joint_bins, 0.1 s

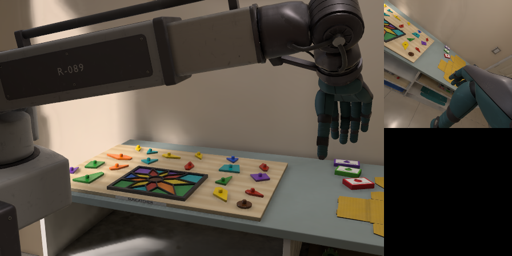R joints 74 101 102 35 -89 -71, 316 -536 292, 0 0 -100, 100 0 0, 93, tips 15 -10 122, 20 103 119, 4 96 124, -13 101 121, -28 100 99. Torso joints 685. Base. Camera -396 -684 489, 83 49 -24, 51 -86 0

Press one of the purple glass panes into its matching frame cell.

128 128 128 128 128 128 185 128 128 128 128 128 128 129 118 116 129 113 112 133 104 119 128 128 128 128
